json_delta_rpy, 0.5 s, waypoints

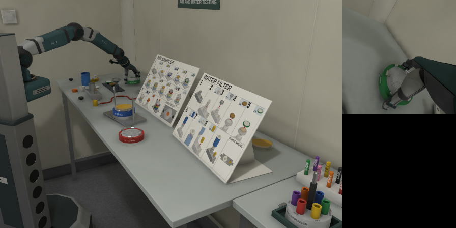R 799 -204 876, 4 -1 -100, 96 -28 4, 96, tips 15 -6 125, 22 113 119, 4 113 122. Base. Camera -1049 -1174 1412, 88 32 -36, 34 -94 0

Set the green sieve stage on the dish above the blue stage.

{"arm": {"position": {"x": -25.8, "y": -18.5, "z": 103.8}, "rotation": {"roll": -0.2, "pitch": 0.0, "yaw": -1.5}, "grip": 0.93, "thumb": {"thumb_x": 0.2, "thumb_y": 23.6, "thumb_z": 2.6}, "index": {"index_x": -0.7, "index_y": -14.0, "index_z": 4.3}, "middle": {"middle_x": 0.9, "middle_y": -12.0, "middle_z": 2.0}}, "base": {"forward": 0.2, "left": 0.0, "turn_left": 0.0}}
